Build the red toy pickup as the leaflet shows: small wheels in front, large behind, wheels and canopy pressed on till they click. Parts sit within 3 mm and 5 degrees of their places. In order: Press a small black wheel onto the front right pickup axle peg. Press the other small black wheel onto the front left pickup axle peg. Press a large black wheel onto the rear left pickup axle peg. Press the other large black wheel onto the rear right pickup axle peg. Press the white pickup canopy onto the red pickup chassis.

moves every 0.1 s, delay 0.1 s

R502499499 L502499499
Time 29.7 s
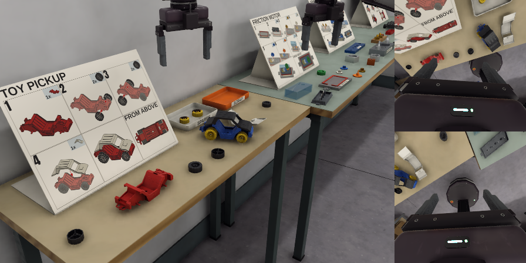C526 R592571538500600500589500546110e666545493 L491565481500600500589500546110e515447427

B501502502
R501500500 B503508506
R500500500 B505516512
B507524518
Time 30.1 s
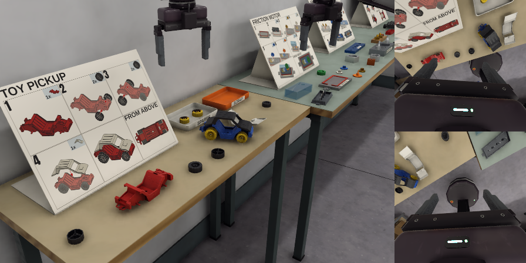C526 R588571537500600500588500548110e662545493 L487564478500600500588500547110e512447424

L497501498 B510531524
B512538529
B513543533
B514548536
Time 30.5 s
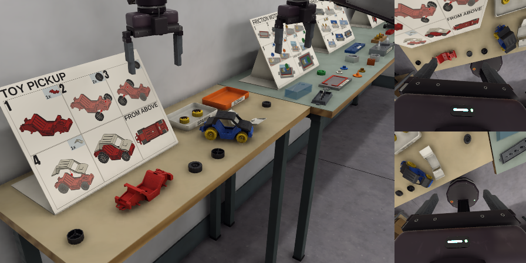C526 R566571530500600500584500554110e647544492 L470565464500600500584500554110e501447415

B516551539
B516553541
B516554541
B516554541
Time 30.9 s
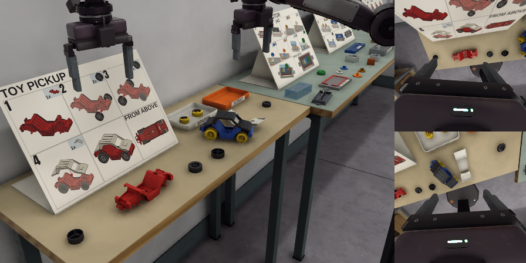C526 R528571512500600500576500565110e611545486 L442565434500600500576500565110e478447387

B516553541
B515551539
B514547535
B512541532
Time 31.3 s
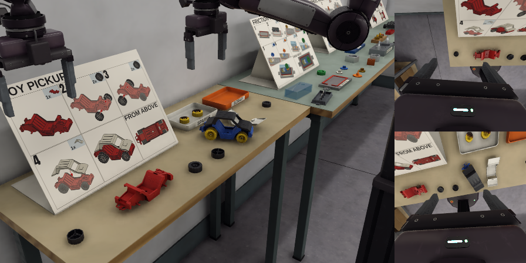C526 R501571495500600500569500572110e589545479 L423565409500600500569499572110e466447368

B511536528
B509529522
B507522517
B505514511
